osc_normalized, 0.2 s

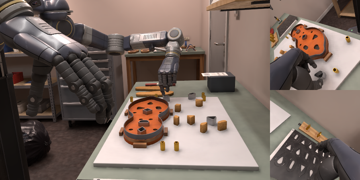R 418 -442 215, 0 0 -100, 100 0 0, 96, tips 15 -12 123, 21 106 124, 4 106 125, -13 107 122, -28 104 102. L 494 272 57, 0 0 -100, 24 97 0, 19, tips 15 -23 125, 15 -71 126, 6 -43 74, -10 -40 66, -21 -39 59. Base. Camera 593 -780 331, -20 95 -24, 98 20 -6

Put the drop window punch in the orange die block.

[0.000, 0.000, 0.000, 0.000, 0.000, 0.000, -1.00, 0.000, 0.000, 0.000, 0.000, 0.000, 0.000, 0.000, 0.000, 0.000, 0.000, 0.000, 0.000, 0.000, 0.000, 0.000, -0.001, -0.001, -0.017, 0.000, 0.000, 0.000, 0.61, 0.000, 0.000, 0.000, 0.000, 0.000, 0.000, 0.000, 0.000, 0.000, 0.000, 0.000, 0.000, 0.000, 0.000, 0.000, 0.000, 0.000, 0.000]
